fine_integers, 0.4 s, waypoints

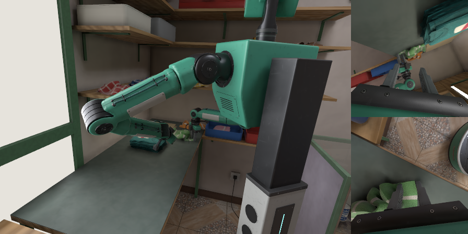R 669 -27 816, 8 -1 -100, -100 -2 -8, 30. L 437 237 945, 74 -48 -47, 67 54 50, 46. Base. Camera -593 587 1387, 90 -33 -28, -33 -94 5
66886,-2730,81589,-22050,21617,-971,3025,43692,23696,94549,11471,17157,155,4625,0,0,0

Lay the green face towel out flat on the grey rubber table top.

67107,-2805,81371,-22043,21622,-1006,2333,43751,23715,94528,11479,17144,179,4625,2,-1,-3
